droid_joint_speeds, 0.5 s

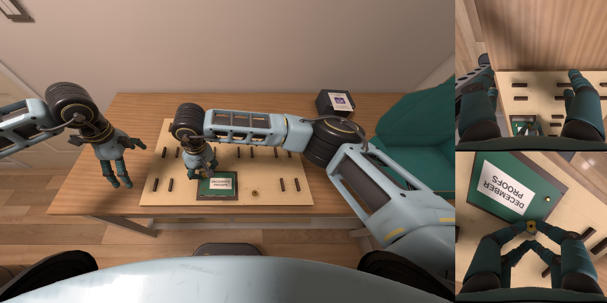R joints 73 2 -85 92 -107 94 147, 373 86 56, 0 0 -100, -51 86 0, 11, tips 18 -13 130, 19 14 130, -19 4 131, -19 -6 130. L joints 91 80 -92 129 -91 89 48, 367 294 110, 0 0 -100, 100 -1 0, 112, tips 19 65 131, 19 -65 131, -19 -66 131, -19 65 131. Torso joints 691. Base. Head 0 56. Camera 124 2 539, 56 0 -83, 0 -100 0

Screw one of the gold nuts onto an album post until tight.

[-0.04, -0.01, 0.03, -0.01, -0.04, 0.03, 0.01, 1.00, -0.001, -0.030, 0.018, 0.000, 0.049, 0.036, 0.000, 0.046, 0.038, 0.000, -0.046, 0.035, 0.00, 0.00, 0.00, 0.00, 0.00, 0.00, 0.00, 0.00, 0.000, 0.000, 0.000, 0.000, 0.000, 0.000, 0.000, 0.000, 0.000, 0.000, 0.000, 0.000, 0.001, 0.000, 0.000, 0.000, 0.00, 0.00]
